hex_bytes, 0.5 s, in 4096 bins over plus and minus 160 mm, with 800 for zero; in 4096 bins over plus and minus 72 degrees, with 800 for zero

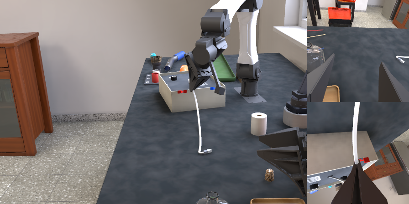R 113 383 1171, -50 72 47, -79 -17 -59, 1. L 212 351 673, -93 24 28, 31 6 95, 75. Camera 478, -2 34 94, 100 5 0

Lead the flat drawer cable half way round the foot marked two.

75A7BA78D7F283374DFFF800800800800800800000
